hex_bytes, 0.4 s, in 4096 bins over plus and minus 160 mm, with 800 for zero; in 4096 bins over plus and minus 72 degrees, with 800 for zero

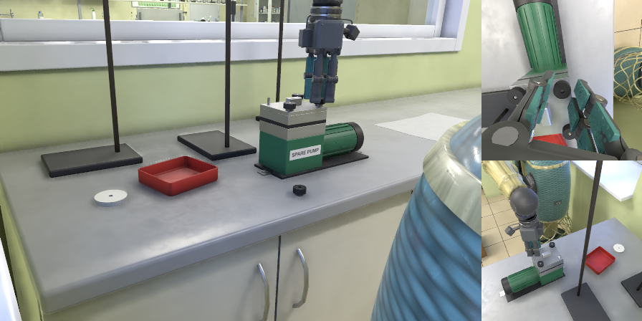R 171 145 886, 0 100 0, 14 0 -99, 32. Camera 320, 1 32 95, 100 -2 0

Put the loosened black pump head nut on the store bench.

7FE80283F7FF80189BFEE
